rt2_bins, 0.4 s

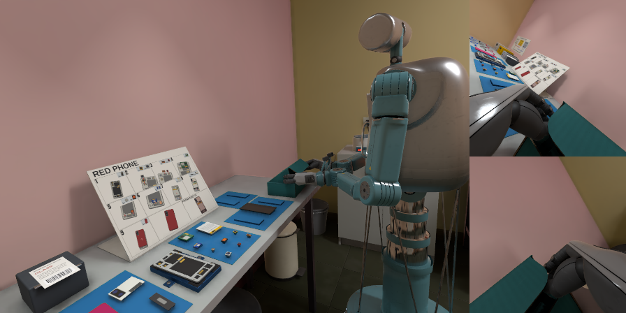R 473 -111 86, 87 44 -22, 47 -88 11, 3, tips 13 34 125, 21 54 126, 4 50 124. L 464 85 89, 91 -35 -21, -38 -92 -10, 1, tips 14 -38 124, 22 -55 126, 4 -53 125. Base. Camera 10 1122 433, 57 -80 -19, -82 -56 -9

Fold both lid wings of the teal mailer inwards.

0 125 126 129 128 128 129 231 126 122 129 129 135 130 128 131 128 129 129 128 123 129 155 255 128 128 128 128 128 128 128 128 128 128 128 128
